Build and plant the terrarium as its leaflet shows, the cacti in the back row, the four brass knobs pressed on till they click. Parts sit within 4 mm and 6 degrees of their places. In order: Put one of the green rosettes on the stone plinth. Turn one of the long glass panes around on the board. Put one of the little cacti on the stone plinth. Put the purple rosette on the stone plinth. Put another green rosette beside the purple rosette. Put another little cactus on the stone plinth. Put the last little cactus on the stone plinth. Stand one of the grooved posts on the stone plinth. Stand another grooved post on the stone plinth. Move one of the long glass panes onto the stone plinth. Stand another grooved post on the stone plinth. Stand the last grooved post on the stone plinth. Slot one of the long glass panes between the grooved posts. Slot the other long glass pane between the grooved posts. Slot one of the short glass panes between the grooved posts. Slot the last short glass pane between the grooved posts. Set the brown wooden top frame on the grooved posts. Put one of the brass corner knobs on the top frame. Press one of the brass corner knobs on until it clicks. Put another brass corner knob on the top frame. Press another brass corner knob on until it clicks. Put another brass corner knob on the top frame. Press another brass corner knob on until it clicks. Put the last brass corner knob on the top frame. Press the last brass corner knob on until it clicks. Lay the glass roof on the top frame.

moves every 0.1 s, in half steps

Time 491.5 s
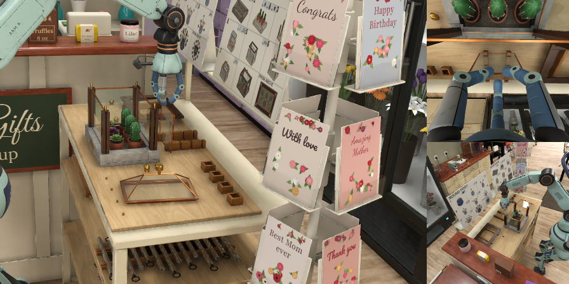C522 R473646695500600500515500599019t500483647i515509646m484509646e406552651

hold
hold
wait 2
R506514500
R511528502
R509532502500502500500
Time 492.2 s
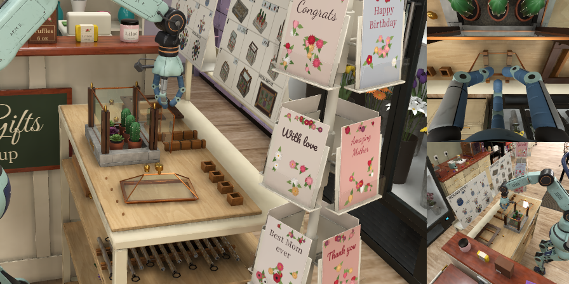C522 R475649695500600500515500599019t500483647i515509646m484509646e408553652

R504528501
R500516500
R499506499
hold
hold
hold
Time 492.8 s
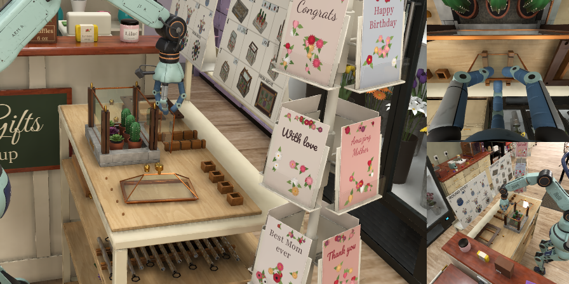C522 R475653695500600500516500599019t500483647i515509646m484509646e409555652

Rt500506499i496498500m503498500
hold
Rt500505500i496497500m504498500
Rt500504500i496497500m504498500
Rt500504500i496497500m504498500
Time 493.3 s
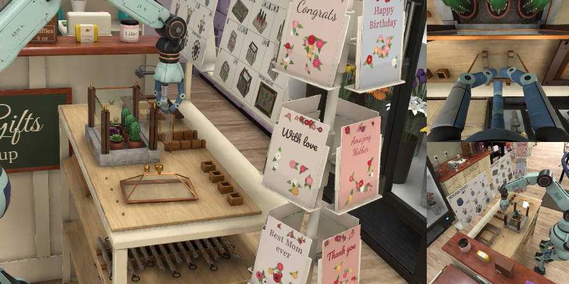C522 R475653695500600500516500599006t500490646i510506647m489507646e409555652

Rt500504500i496497500m504498500
Rt500499500i495497500m499500500
Rt500501499i498499499m501499499
Rt500510494i488494492m513492492
Rt500519490i478488483m523486484
Rt500523485i472485476m529483477
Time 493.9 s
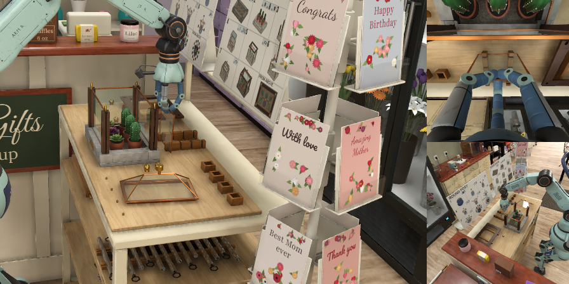C522 R475653695500600500516500599000t500494645i506503646m491505646e409555652

Ri473485476
hold
hold
R500478500
R500456500
R500432500
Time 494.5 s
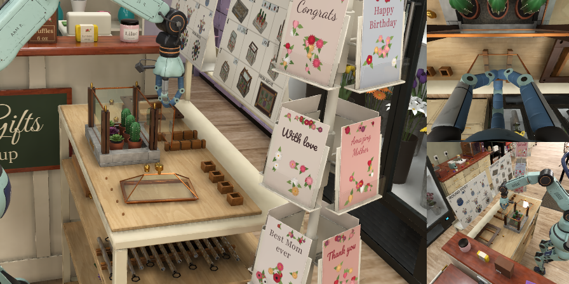C522 R475647695500600500516500599000t500494645i505503646m491505646e408553651

R500416500
R500402500500498500500
R499396499500496500500i474485477
R494396489500486500500
R486404480499476501500
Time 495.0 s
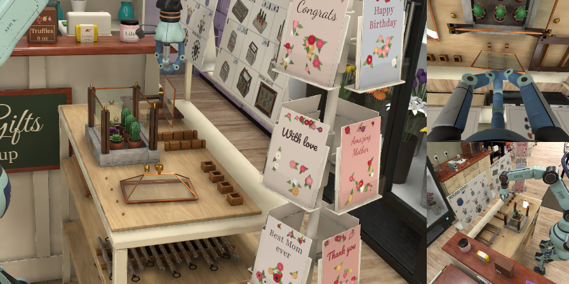C522 R474620693501600501509499600000t500495645i505504645m496503643e402547648

R481420473499468501500m522487481
R483438471500464500500
R481452470500462500500t500501502i499498501m499500503
R480460469497462500500
R480466469497462500500m501499502
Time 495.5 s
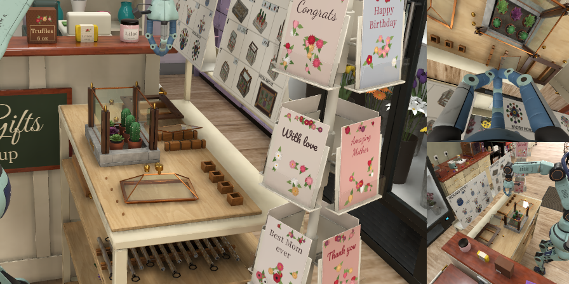C522 R469605685500600500475500597000t500493648i507504648m493504647e394541642

R480472471500464500500t500506497i493496496m505497497
R481478473500464500500
R487488481499478501500t500506497m505497497
R495498493499492501500
hold
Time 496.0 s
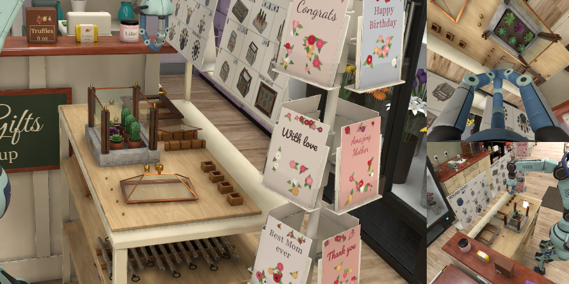C522 R465602680500600500455500589000t500493647i506504647m493504647e390538638

hold
R502512507500506500500
R505528515500514500500t500501499i498498498m501499499
R509546526499522499500t500487500i510505500m490506500
R512558535500530497500t500477499i521512499m480512500
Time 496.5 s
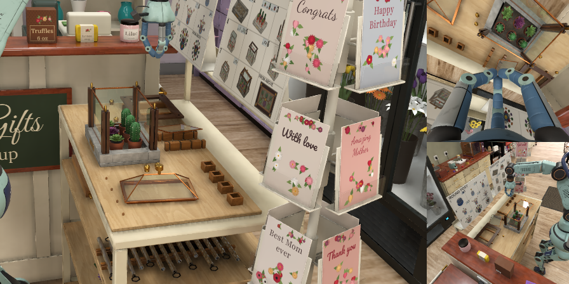C522 R467609685501600499467501594010t500486647i510506647m489507646e392540640

R514566539500534497500t500476499i522512499m479512500
R514568539500536497500i515508500
R515570540500536497500i507504500
R515570540500534497500t500498500
R514570539500534497500
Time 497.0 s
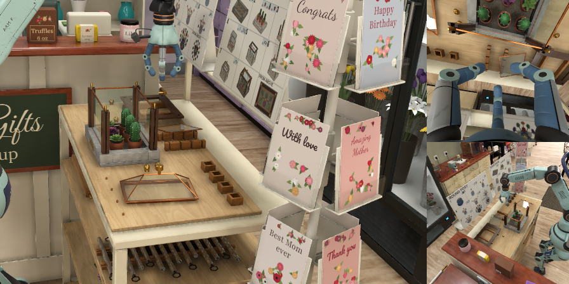C522 R471628695502600498499502600051t500466646i529517647m471517646e399546648

R514570539500536497500
R514570539500536497500
R515570540500536497500
R515570540497536497500
R514570542497534497500
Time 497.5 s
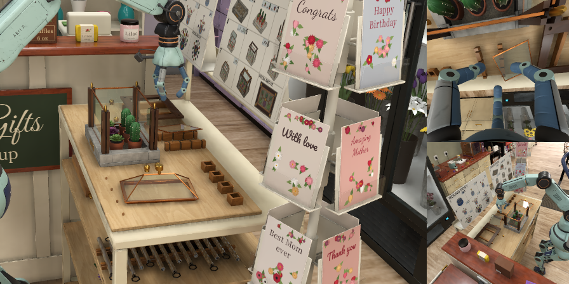C522 R475646706503600494532504594051t500466646i529517647m471517646e407556657

R512570540500534497500
R514568539500534497500
R514564536499534499500
R512560535499530499500
R510546525500522497500
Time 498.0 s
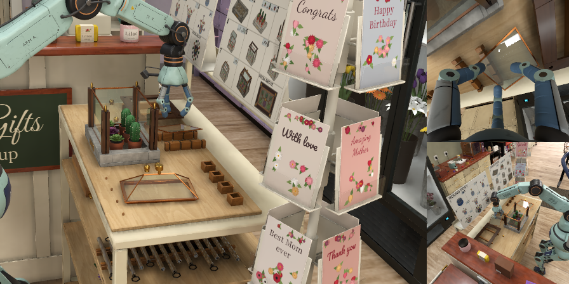C522 R478664716503600492559505581051t500466646i529517647m471517646e415570667

R507530517500514497500
R502514507501508499500
R500504503
hold
hold
hold
